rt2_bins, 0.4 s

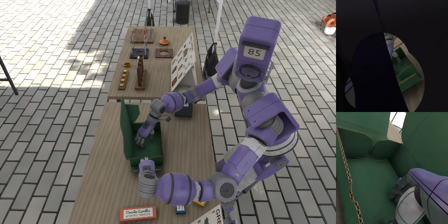R 541 -97 17, 0 -1 -100, 80 59 0, 45, tips 14 15 124, 20 76 125, 4 75 125, -13 77 122. L 546 200 139, 0 -27 -96, 2 96 -27, 96, tips 15 10 124, 21 -102 125, 4 -103 126, -12 -104 122. Base. Camera 574 856 1108, -12 -73 -67, -99 14 1

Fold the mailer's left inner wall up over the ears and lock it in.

0 128 128 128 128 128 128 176 128 128 128 128 128 128 128 128 128 128 128 128 131 141 116 128 128 128 80 128 117 128 128 136 128 128 138 128 128 138 128 128 128 128
